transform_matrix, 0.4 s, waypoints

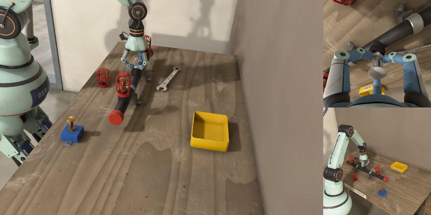R 442 135 915, 1 0 -100, 88 48 1, 16, tips 0 -18 131, 7 14 131, -13 6 131. Base. Camera 696 -987 1471, -10 83 -55, 99 16 7
matrix: -0.476 0.879 0.007 0.442 0.879 0.476 0.005 0.135 0.001 0.008 -1.000 0.915; gripper: 0.016; thumb: 0.000 -0.018 0.131; index: 0.007 0.014 0.131; middle: -0.013 0.006 0.131
base: 0.000 0.000 0.000

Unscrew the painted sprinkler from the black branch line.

matrix: -0.974 0.226 0.004 0.438 0.226 0.974 0.002 0.136 -0.003 0.003 -1.000 0.916; gripper: 0.001; thumb: 0.000 -0.012 0.128; index: 0.005 0.004 0.127; middle: -0.006 0.002 0.127
